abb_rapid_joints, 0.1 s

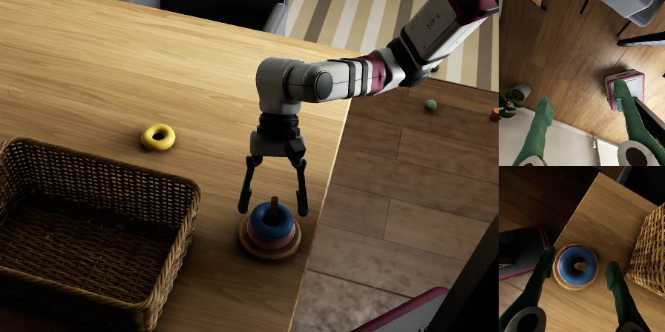R joints -8 23 119 51 -86 133, 363 -242 92, 29 50 -82, 87 -50 0, 83. L joints 46 40 46 -147 99 166, 532 382 182, 0 0 -100, 0 -100 0, 100. Torso joints 819. Camera 720 244 871, -35 -56 -75, -88 48 5
T_ROB_R: MoveAbsJ [-7.6,22.9,119.4,50.8,-86.1,133.3], vmax, fine, tool0;
T_ROB_R: g_MoveTo 83.5;
T_ROB_L: MoveAbsJ [45.8,40.3,46.3,-147.4,98.8,166.2], vmax, fine, tool0;
T_ROB_L: g_MoveTo 100.0;
Set_torso [819.0];

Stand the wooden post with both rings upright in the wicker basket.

T_ROB_R: g_MoveTo 43.5;
